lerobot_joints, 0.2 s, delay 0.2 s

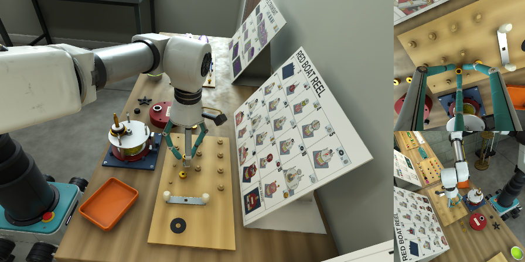R joints 107 24 -108 97 98 -76 -151, 626 -39 26, 0 0 -100, -75 -66 0, 22, tips 0 -19 200, 15 8 199, -15 8 199. Torso joints 260. Base. Camera 662 -470 530, -2 73 -68, 99 8 6
{"j1.pos": 106.9, "j2.pos": 23.9, "j3.pos": -107.6, "j4.pos": 97.1, "j5.pos": 97.5, "j6.pos": -75.9, "j7.pos": -150.8, "grip.pos": 13, "thumb_x.pos": 0.0, "thumb_y.pos": -18.5, "thumb_z.pos": 199.7, "index_x.pos": 14.6, "index_y.pos": 8.1, "index_z.pos": 199.1, "middle_x.pos": -14.7, "middle_y.pos": 8.5, "middle_z.pos": 199.3, "t1.pos": 260.3, "forward.pos": 0.0, "left.pos": 0.0, "turn_left.pos": 0.0}

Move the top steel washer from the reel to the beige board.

{"j1.pos": 107.4, "j2.pos": 24.1, "j3.pos": -107.2, "j4.pos": 97.3, "j5.pos": 98.0, "j6.pos": -76.4, "j7.pos": -150.8, "grip.pos": 14, "thumb_x.pos": 0.0, "thumb_y.pos": -18.0, "thumb_z.pos": 199.7, "index_x.pos": 15.9, "index_y.pos": 9.3, "index_z.pos": 199.1, "middle_x.pos": -15.9, "middle_y.pos": 9.4, "middle_z.pos": 199.3, "t1.pos": 260.3, "forward.pos": 0.0, "left.pos": 0.1, "turn_left.pos": 0.0}
